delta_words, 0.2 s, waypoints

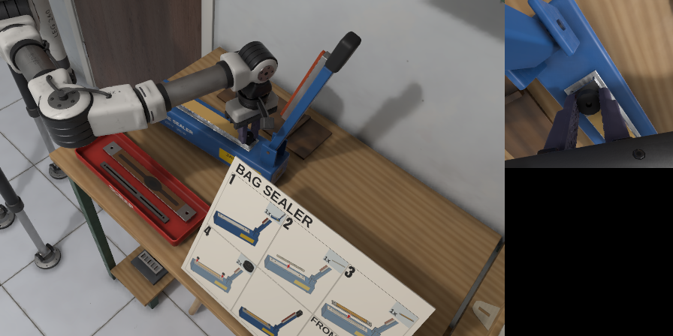R 66 816 692, 1 100 0, -83 1 -56, 23. Base. Camera 1725, 7 81 59, 100 -9 0

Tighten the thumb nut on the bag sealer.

R right 0 tipaway 1 cw 29 close 23 B500500500
